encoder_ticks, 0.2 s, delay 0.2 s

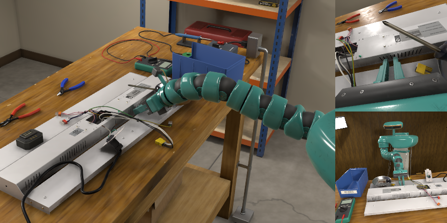R joints -46 33 -3 2 -9 -18 -167, 708 486 31, 59 52 -61, 66 -75 0, 13. Torso joints 475. Camera -632 850 808, 82 -29 -49, -31 -95 3
1520,2424,2018,2069,1942,1839,143,13,475

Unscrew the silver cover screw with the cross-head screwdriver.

1520,2409,2010,2102,1927,1788,160,13,475
